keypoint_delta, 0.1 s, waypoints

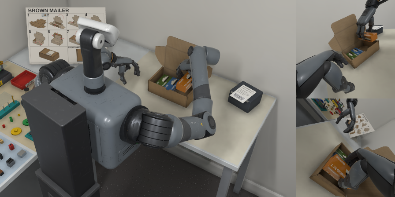R 212 1107 1367, 12 98 18, -83 0 56, 45, tips 17 16 124, 26 77 125, 6 77 124, -13 42 57. L -58 1117 1386, 27 96 -9, -71 13 -69, 62, tips 17 -8 124, 27 -86 125, 6 -86 125, -13 -40 67. Base. Camera 2035, 2 67 74, 100 -2 0

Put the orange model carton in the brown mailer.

R490505520488500510510499493t501511499i499495499m500494499r500499501 L500500499496500496503499503t500500500i500500500m500500500r500500499
